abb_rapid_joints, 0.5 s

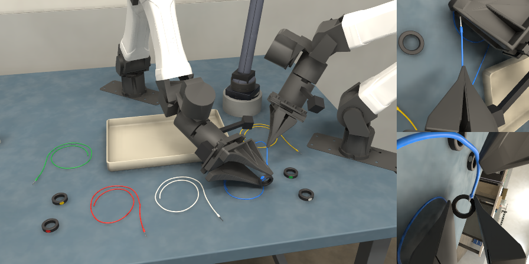R joints 55 30 124 -39 70 64, 269 167 26, 21 89 -41, -19 45 88, 28. L joints 82 -41 157 41 116 -83, 197 150 57, 49 -28 -83, 24 -86 44, 0. Camera 913 386 553, -73 -42 -54, -49 87 -1
T_ROB_R: MoveAbsJ [55.2,30.0,124.5,-38.8,70.4,64.3], vmax, fine, tool0;
T_ROB_R: g_MoveTo 27.7;
T_ROB_L: MoveAbsJ [81.7,-41.3,157.3,41.0,116.1,-82.6], vmax, fine, tool0;
T_ROB_L: g_MoveTo 0.0;

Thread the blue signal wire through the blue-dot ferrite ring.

T_ROB_R: g_MoveTo 17.7;
T_ROB_L: MoveAbsJ [77.8,-41.8,158.9,38.5,114.7,-86.6], vmax, fine, tool0;
T_ROB_L: g_MoveTo 0.4;
